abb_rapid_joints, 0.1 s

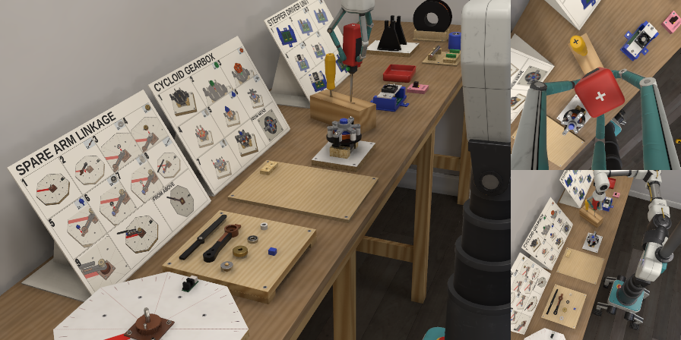R joints 97 75 -83 113 -95 99 25, 456 -370 194, 12 -14 -98, -97 -21 -9, 38, tips 0 -27 197, 36 5 200, 2 13 194. Torso joints 338. Camera -207 1316 770, 46 -77 -44, -87 -48 -6
MoveAbsJ [97.4,75.4,-83.3,112.9,-95.5,99.2,24.7], vmax, fine, tool0;
g_MoveTo 37.8;
Set_thumb [0.0,-26.5,196.6];
Set_index [36.3,5.4,199.7];
Set_middle [1.5,12.6,194.4];
Set_torso [338.0];

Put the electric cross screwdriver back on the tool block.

MoveAbsJ [97.8,75.3,-83.0,112.7,-95.1,99.8,24.6], vmax, fine, tool0;
g_MoveTo 22.7;
Set_thumb [-1.0,7.1,184.8];
Set_index [-18.6,-21.1,175.1];
Set_middle [27.5,-8.8,177.2];
